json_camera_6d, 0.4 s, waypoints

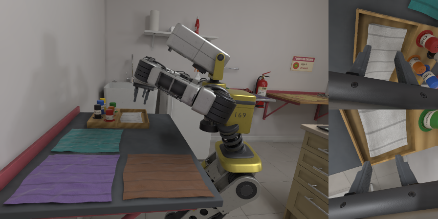R -162 -97 1237, -27 94 20, -95 -22 -21, 44. L -133 -47 1049, -27 94 21, -95 -22 -21, 44. Base. Camera 363, 6 -97 -25
{"right": {"position": [-0.162, -0.097, 1.237], "rotation": [0.151, 0.250, -0.956, -0.952, -0.224, -0.209], "gripper": 0.044}, "left": {"position": [-0.133, -0.047, 1.049], "rotation": [0.151, 0.252, -0.956, -0.952, -0.222, -0.209], "gripper": 0.044}, "base": [0.000, 0.000, 0.000]}

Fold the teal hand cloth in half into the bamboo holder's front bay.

{"right": {"position": [-0.169, -0.065, 1.095], "rotation": [0.142, 0.253, -0.957, -0.976, -0.123, -0.177], "gripper": 0.044}, "left": {"position": [-0.142, -0.016, 0.906], "rotation": [0.144, 0.255, -0.956, -0.976, -0.121, -0.179], "gripper": 0.044}, "base": [0.000, 0.000, 0.000]}
